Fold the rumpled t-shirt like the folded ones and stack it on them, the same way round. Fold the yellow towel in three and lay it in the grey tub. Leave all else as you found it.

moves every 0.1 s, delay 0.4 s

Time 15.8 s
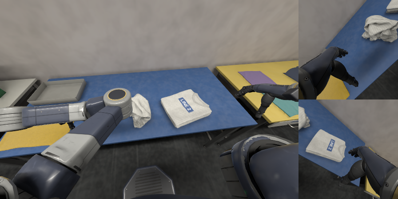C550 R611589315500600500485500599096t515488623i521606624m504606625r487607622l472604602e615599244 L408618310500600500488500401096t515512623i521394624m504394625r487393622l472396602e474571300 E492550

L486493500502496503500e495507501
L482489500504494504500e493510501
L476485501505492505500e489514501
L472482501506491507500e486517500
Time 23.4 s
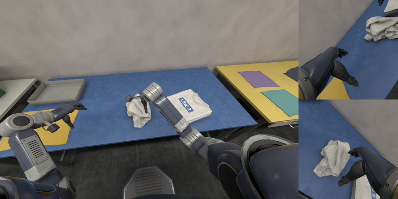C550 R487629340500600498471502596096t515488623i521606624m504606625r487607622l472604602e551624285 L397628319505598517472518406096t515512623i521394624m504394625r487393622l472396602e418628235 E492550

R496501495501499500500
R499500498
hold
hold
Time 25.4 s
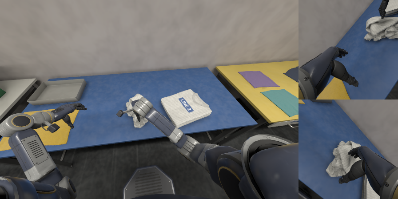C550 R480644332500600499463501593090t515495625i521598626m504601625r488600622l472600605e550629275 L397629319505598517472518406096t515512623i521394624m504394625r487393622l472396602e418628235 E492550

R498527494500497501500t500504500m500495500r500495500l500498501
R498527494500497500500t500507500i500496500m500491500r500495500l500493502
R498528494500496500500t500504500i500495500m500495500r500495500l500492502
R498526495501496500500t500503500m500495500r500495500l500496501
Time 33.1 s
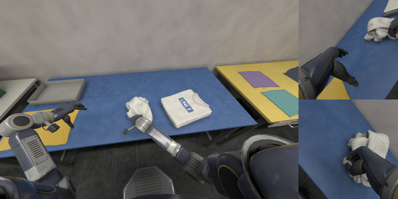C550 R477675328500600500453500588000t517547620i521560624m504560623r487561621l473562609e554633260 L397629319505598517472518406096t515512623i521394624m504394625r487393622l472396602e418628235 E492550

R501502499t504526483i492479491m500491497r500497500l500497500
Ri490481492
Rt504526483r500497500
Rt505527483m500490496l500498500
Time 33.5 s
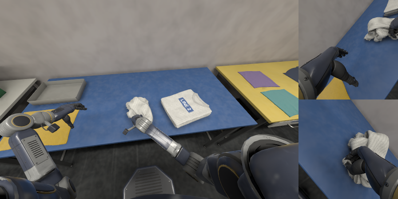C550 R477675328500600500453500588000t517551619i530556624m505559623r487558621l473559609e554633260 L397629319505598517472518406096t515512623i521394624m504394625r487393622l472396602e418628235 E492550

Ri491481491r500497500
Ri491480491m501489496
Rt506527482i493478490
R502502498i495476489l500499500
Rm501487495r501497499
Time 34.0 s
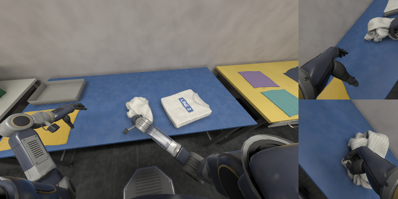C550 R477675328500600500453500588000t515551619i528556625m504559624r487556622l473557609e554633260 L397629319505598517472518406096t515512623i521394624m504394625r487393622l472396602e418628235 E492550

Ri498475488
hold
Rr500499500
Rt509527482
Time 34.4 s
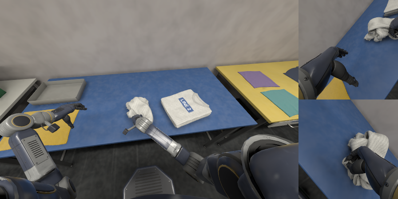C550 R477675328500600500453499588000t512552619i522558626m504561625r487555622l473556609e554633260 L397629319505598517472518406096t515512623i521394624m504394625r487393622l472396602e418628235 E492550

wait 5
R500487501501500500500
R498472503502500501500
R497465504503500502500
R497465504503500502500
R497465504503500502500
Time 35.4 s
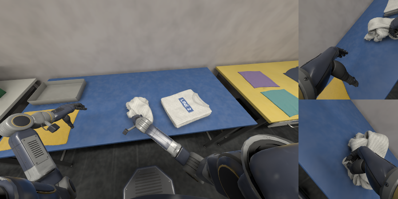C550 R477671329500600502453498588000t511552619i521558626m503561625r488553622l473555609e554633260 L397629319505598517472518406096t515512623i521394624m504394625r487393622l472396602e418628235 E492550

R497464504503500502500
R497465504503500502500
R496465504503500502500
R496465503503500502500
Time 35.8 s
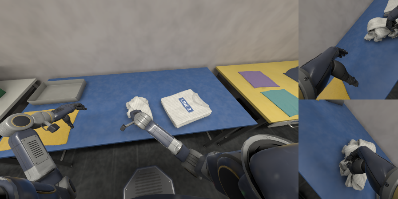C550 R475657331497600506453494588000t511552619i521558626m503561625r488553622l473555609e553632265 L397628319505598517472518406096t515512623i521394624m504394625r487393622l472396602e418628235 E492550

R497465503504500502500
R497465504504500501500
R497465504503500502500
R497465505505499503500e496491520
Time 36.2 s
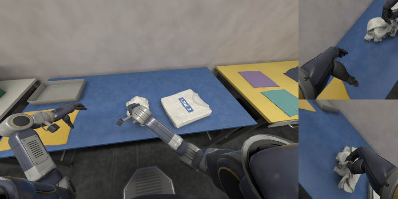C550 R473642333494599510453488588000t511552619i521558626m503561625r488553622l473555609e550630272 L397629319505598517472518406096t515512623i521394624m504394625r487393622l472396602e418628235 E492550

R497464505507499504500
R498463505507500504500
R497462504508500504500
R497463504508499504500
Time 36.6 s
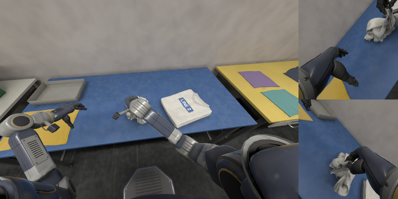C550 R471624336490598518453479586000t511552619i521558626m503561625r488553622l473555609e548626280 L397628319505598517472518406096t515512623i521394624m504394625r487393622l472396602e418628235 E492550

R497463505508499505500
R497463506508500505500
R497463505508500504500
R497463505507499504500
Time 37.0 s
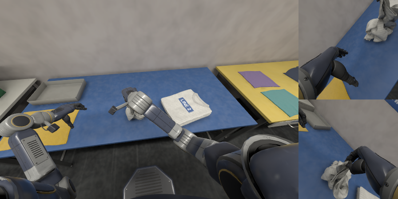C550 R469609338485595528454468583000t511552619i521558626m503561625r488553622l473555609e545622287 L397628319505598517472518406096t515512623i521394624m504394625r487393622l472396602e418628235 E492550

R498463505507499504500
R498463505508500504500e496485516
R497463505508500505500
R497463505508499505500
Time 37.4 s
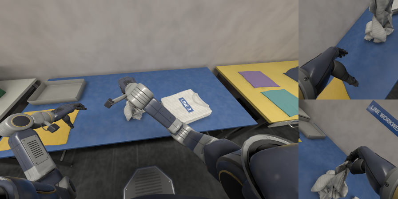C550 R466591342477589539456454578000t511552619i521558626m503561626r488553622l473555609e541617293 L397628319505598517472518406096t515512623i521394624m504394625r487393622l472396602e418628235 E492550

R497463505508499504500
R497463505508500504500
R497463505508500505500t509527482
R498463505508499505500
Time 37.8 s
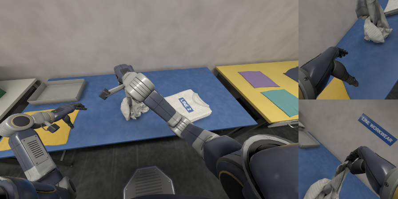C550 R465577344472583548459444572000t511552619i521558626m503561626r488553622l473555609e538610300 L397629319505598517472518406096t515512623i521394624m504394625r487393622l472396602e418628235 E492550

R498463505508499504500
R498463504508500504500e496481512
R499463503507500504500
R499464502506499504500
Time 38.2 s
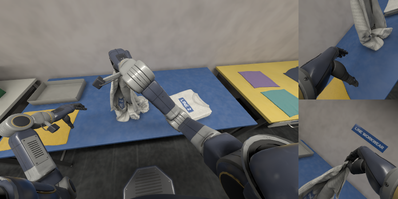C550 R463560348466575557463433565000t511552619i521558626m503561626r488553622l473555609e535603305 L397629319505598517472518406096t515512623i521394624m504394625r487393622l472396602e418628235 E492550

R499464502506499504500
R499463502506499504500
R499463502506499504500
R500464502506500504500
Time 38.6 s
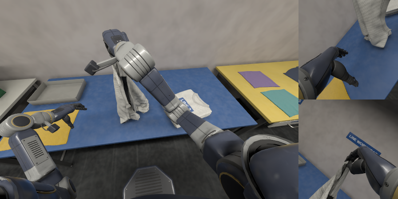C550 R461541350461565565467424556000t511552619i521558626m503561626r488553622l473555609e532595310 L397629318505598517472518406096t515512623i521394624m504394625r487393622l472396602e418628235 E492550

R500463502506500504500
R499463502506499504500
R499464503506499504500e498479506
R499463503507499504500l499499500
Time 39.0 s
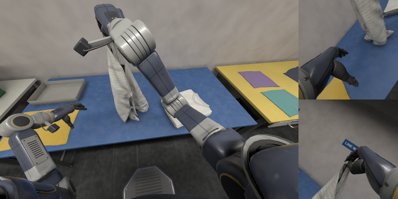C550 R460525352457557570471418549000t511552619i521558626m503561626r488553622l473555609e529586313 L397629318505598517472518406096t515512623i521394624m504394625r487393622l472396602e418628235 E492550

R500463503507499504500
R500464502506500504500
R499464502506500504500
R499463502506499504500
